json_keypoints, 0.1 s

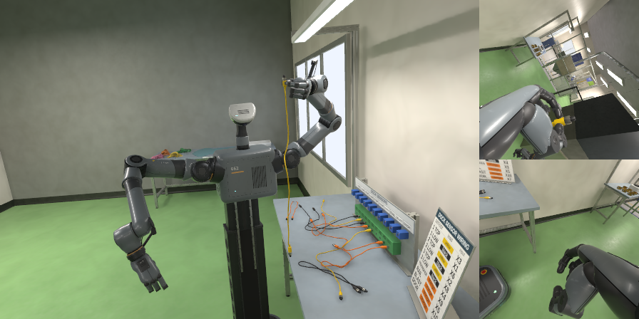R 423 -452 193, -38 17 -91, 89 34 -30, 12, tips 18 26 107, 26 66 109, 6 44 75, -13 40 67. L 410 81 866, 1 -99 14, -94 4 33, 2, tips 17 -32 108, 25 -55 109, 6 -45 63, -14 -43 56. Base. Camera 1451 -349 849, -95 22 -22, 24 97 -9
{"right": {"points": [467.9, -472.7, 302.1, 408.3, -457.5, 197.8, 436.9, -446.6, 188.0], "thumb": [17.6, 26.3, 107.5], "index": [25.7, 66.3, 108.6], "middle": [5.6, 43.6, 75.1], "ring": [-13.1, 40.4, 66.9]}, "left": {"points": [408.7, 199.7, 848.7, 400.1, 81.3, 869.5, 420.5, 80.6, 862.3], "thumb": [16.9, -31.9, 107.7], "index": [24.7, -55.1, 109.3], "middle": [5.6, -45.0, 63.1], "ring": [-13.6, -42.8, 56.1]}, "base": [0.0, 0.0, 0.000]}

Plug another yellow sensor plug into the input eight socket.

{"right": {"points": [468.0, -471.3, 302.2, 408.2, -456.3, 198.0, 437.1, -445.3, 188.0], "thumb": [17.5, 26.3, 107.4], "index": [25.7, 66.7, 108.5], "middle": [5.6, 43.7, 74.3], "ring": [-13.1, 40.4, 67.6]}, "left": {"points": [408.6, 201.1, 848.7, 400.7, 82.7, 869.3, 419.8, 82.0, 862.5], "thumb": [19.1, -37.9, 106.1], "index": [24.7, -47.7, 104.7], "middle": [5.6, -45.1, 63.1], "ring": [-13.4, -42.2, 56.6]}, "base": [0.0, 0.0, -0.050]}
